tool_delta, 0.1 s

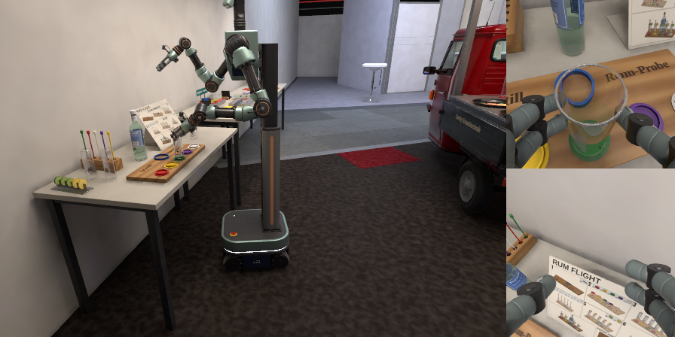R -613 133 2076, -74 64 -21, -27 0 96, 64, tips 0 -41 145, 12 40 147, -12 40 147. L -430 467 1640, -67 64 38, 50 2 86, 43, tips 0 31 145, 12 -30 146, -12 -29 146. Base. Camera 1430, -1 38 93, 100 2 0

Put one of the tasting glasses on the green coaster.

R500500500500500500501t500500500i500500500m500500500 L499501502500500500498t500501500i500499500m500499500 B500500500
